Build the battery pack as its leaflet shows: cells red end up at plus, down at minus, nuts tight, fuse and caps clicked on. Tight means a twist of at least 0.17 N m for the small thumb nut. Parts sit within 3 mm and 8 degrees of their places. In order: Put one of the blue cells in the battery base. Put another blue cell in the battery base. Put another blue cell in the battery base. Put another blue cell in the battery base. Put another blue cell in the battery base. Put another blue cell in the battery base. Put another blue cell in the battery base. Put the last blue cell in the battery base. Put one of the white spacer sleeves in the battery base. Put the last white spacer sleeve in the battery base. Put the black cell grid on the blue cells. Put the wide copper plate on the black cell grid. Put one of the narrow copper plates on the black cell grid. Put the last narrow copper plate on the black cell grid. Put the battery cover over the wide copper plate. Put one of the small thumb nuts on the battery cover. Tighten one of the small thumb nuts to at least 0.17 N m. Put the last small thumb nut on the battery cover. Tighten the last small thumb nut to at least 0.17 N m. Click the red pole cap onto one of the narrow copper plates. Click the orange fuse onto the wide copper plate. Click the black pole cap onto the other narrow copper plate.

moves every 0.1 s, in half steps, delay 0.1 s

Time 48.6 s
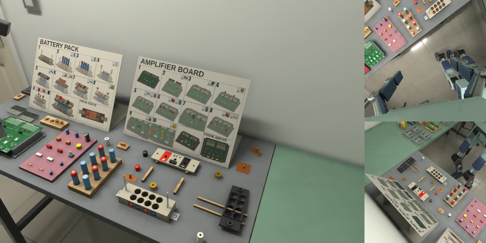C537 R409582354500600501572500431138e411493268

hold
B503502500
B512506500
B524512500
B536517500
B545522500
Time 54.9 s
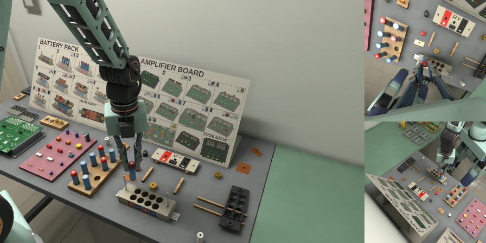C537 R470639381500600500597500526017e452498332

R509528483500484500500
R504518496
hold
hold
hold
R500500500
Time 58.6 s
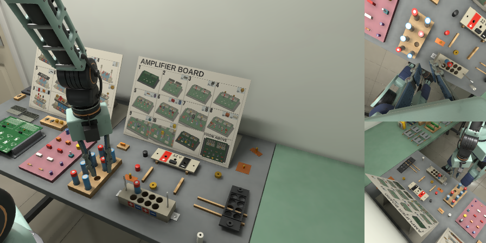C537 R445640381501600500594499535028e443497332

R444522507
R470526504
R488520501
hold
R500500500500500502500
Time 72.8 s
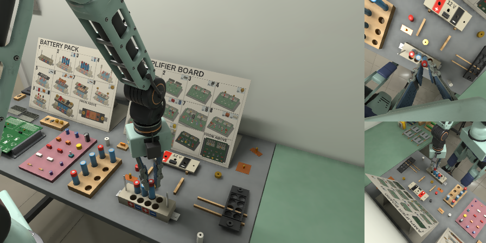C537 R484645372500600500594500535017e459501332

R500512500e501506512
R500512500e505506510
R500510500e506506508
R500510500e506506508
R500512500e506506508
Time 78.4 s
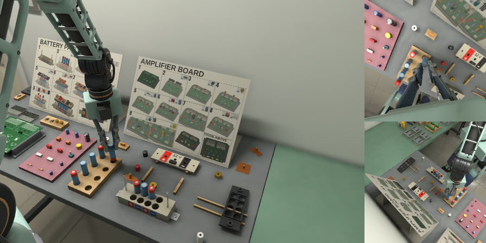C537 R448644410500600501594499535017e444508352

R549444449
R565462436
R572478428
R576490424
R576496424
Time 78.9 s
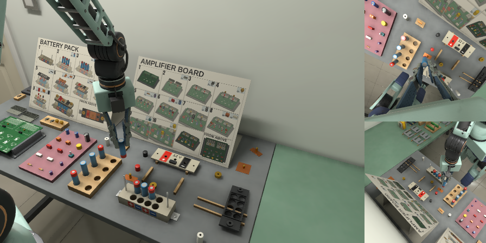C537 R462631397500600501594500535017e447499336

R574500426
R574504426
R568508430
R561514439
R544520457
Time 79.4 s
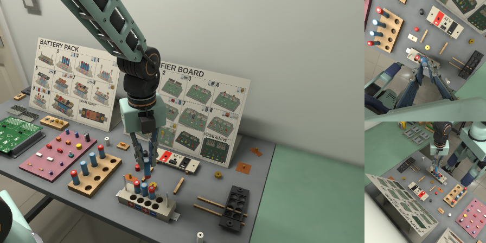C537 R482631376500600501594500535017e452496326

R527526474
R511538487e515512523
R504546496
R500538500
R500526500
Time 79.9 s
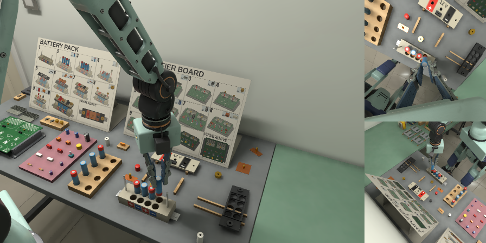C537 R489640370500600500594500535017e457499329

hold
hold
hold
R500500500
hold
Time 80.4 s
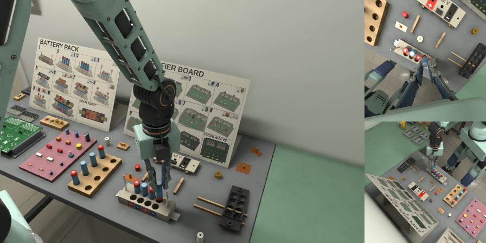C537 R489643370500600500594500535017e459500331

R500502500
R500502500
R500506500
R500510500500500502500
R500512500
R500512500
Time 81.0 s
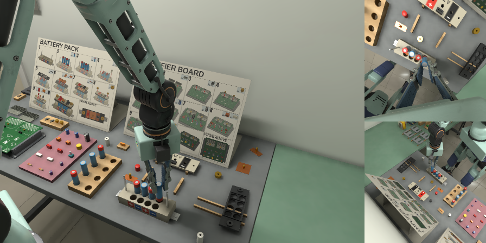C537 R489645370500600500594500535017e460501332

R500510500
R500510500
R500510500
R500512500
R500512498
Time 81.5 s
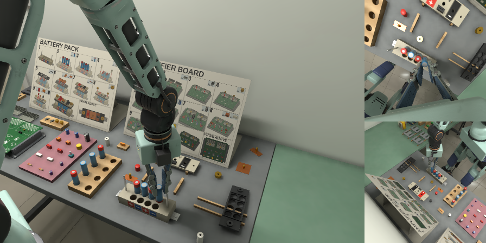C537 R489648370499600500594501535017e462503334

R500510498
R500510500
R500510500
R500508500
R500504500
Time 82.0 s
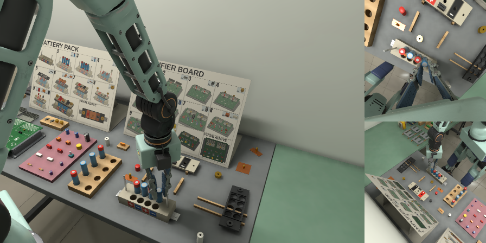C537 R489651369499600500594501535017e464504336

hold
hold
R500500500500500500510
R500500500500500500505
hold
hold
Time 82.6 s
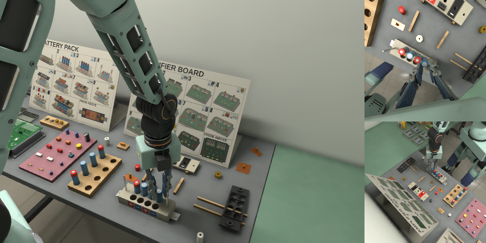C537 R489651369499600500594500535022e464505336

R500496500
R500484500
R496472502500500500506
R480468505
R459470512
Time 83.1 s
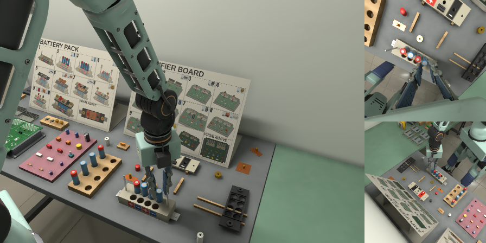C537 R489648370499600500594500535022e462503334

R433476520
R413484523500500500500
R403490525
R401494526500500500500
R401498526
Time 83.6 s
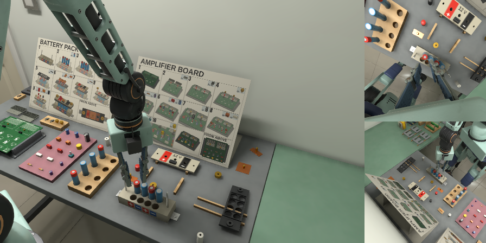C537 R470642375500600501594500535028e450498333

R403500527
R401500528
R401502526500500500500
R403504525
R411504525
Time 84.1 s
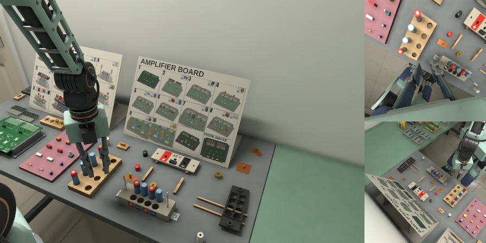C537 R443642382501600500594499535028e438498336

R427506520
R443508515
R464512508
R482512505
R494508502
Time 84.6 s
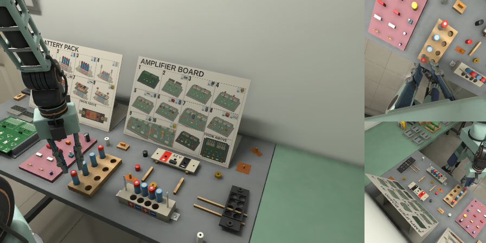C537 R425644386501600500594499535028e430500341

hold
hold
hold
hold
R500516500
R500530500
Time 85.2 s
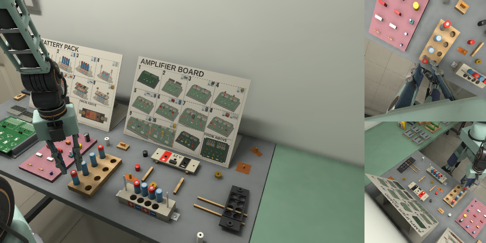C537 R424645387500600501594499535028e430500342

R500530502
R502524500
R502514500
hold
hold
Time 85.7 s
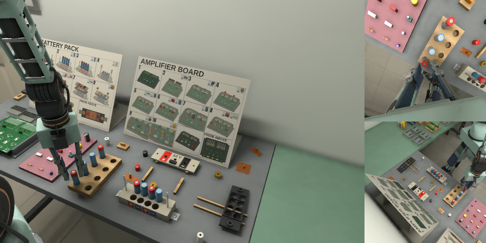C537 R425652387500600500594500535028e430504348

R500498500500500500481
hold
hold
hold
hold
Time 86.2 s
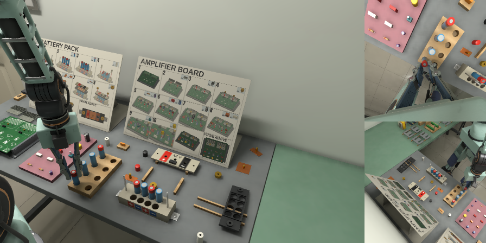C537 R425652387500600500594500535017e430504348

hold
R500498500
R500480500
R500458500
R508438504
R521430509
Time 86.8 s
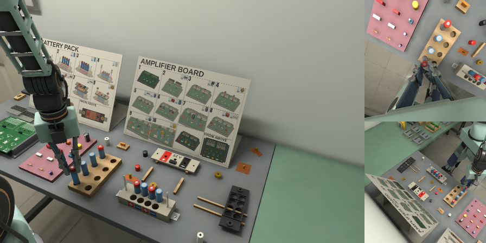C537 R425645387500600501594499535017e430501343

R545434519
R572448528
R594464531
R604478524
R607490508
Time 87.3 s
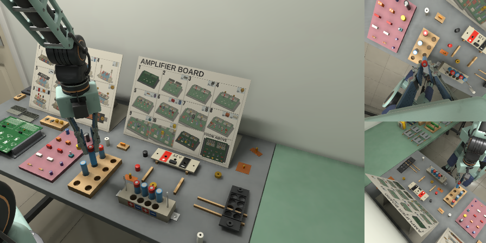C537 R442631393500600500594500535017e436497334

R603498488
R590502461
R575504440
R554506423
R536512420
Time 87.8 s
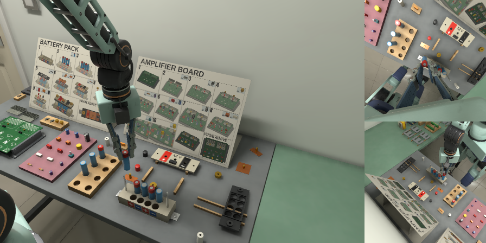C537 R467631384500600501594500535017e445496330

R518518437
R508526458
R503538480e507510524
R500546494
R498540500
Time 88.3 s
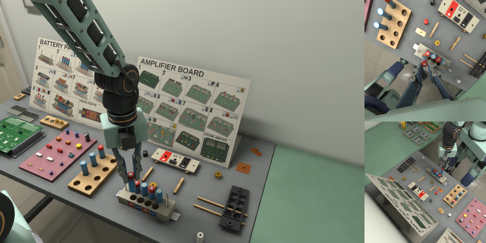C537 R471639372500600500594500535017e446495327

R500526500
R500512498
hold
hold
hold
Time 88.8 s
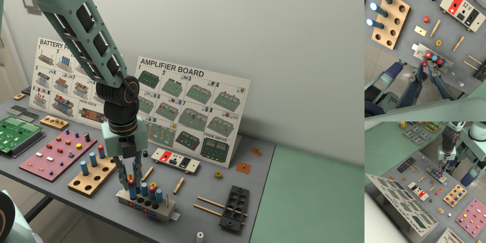C537 R470644372501600500594499535017e449498333

hold
R500500502
R500502502
R500506500
R500510500
R500512500
R500512500
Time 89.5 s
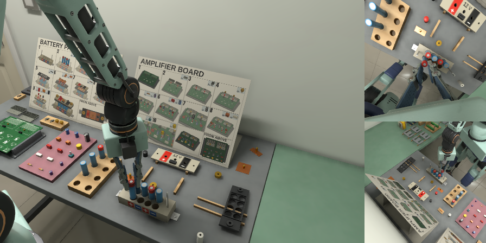C537 R470645372500600500594499535017e449499334

R500510500
R500510500
R500512500
R500512500
R500510500
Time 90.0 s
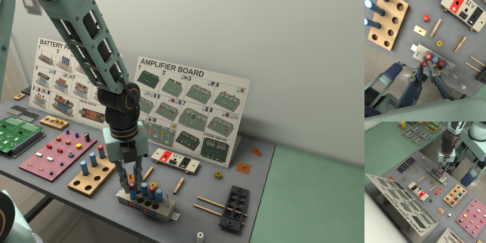C537 R470648372501600500594499535017e451500336

R500510500
R500510500
R500510500
R500508498
hold
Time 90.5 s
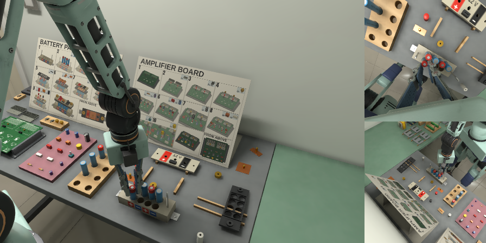C537 R470651372500600500594499535017e452502339

R500500500
R500500500
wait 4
R500500500500500500510
R500500500500500500505
hold
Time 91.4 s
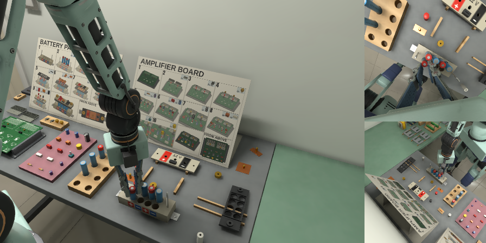C537 R470651372500600500594499535017e452502339

hold
hold
R498486500
R498468500500500500506
R484462509
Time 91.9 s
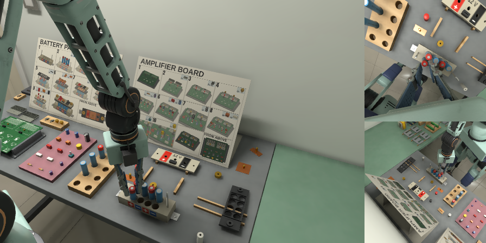C537 R470649372500600500594499535022e452501338

R467466520
R442476537
R422486546
R411494553
R407498557
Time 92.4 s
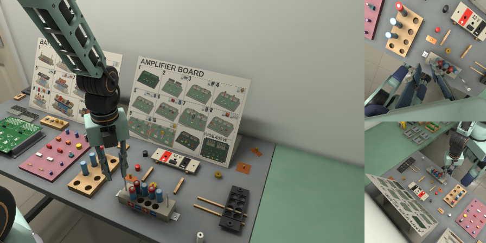C537 R456642380501600500594499535028e443498335

R409502555
R413504553
R426506544
R440510535
R461512524
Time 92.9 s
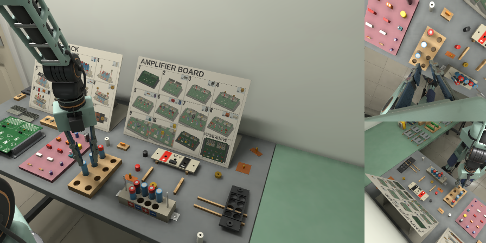C537 R433643393501600500594499535028e433501343

R479514513
R492510506
hold
hold
hold
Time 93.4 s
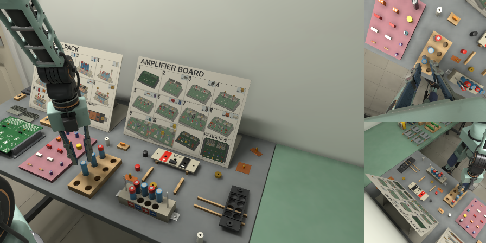C537 R429645396500600500594499535028e431503347

R498514500
R498528500
R498530500
R500524498
R500514500
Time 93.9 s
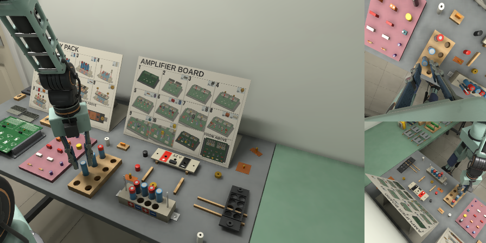C537 R429651396500600500594500535028e431505350

hold
hold
R500498500500500500481
hold
R500500500
hold
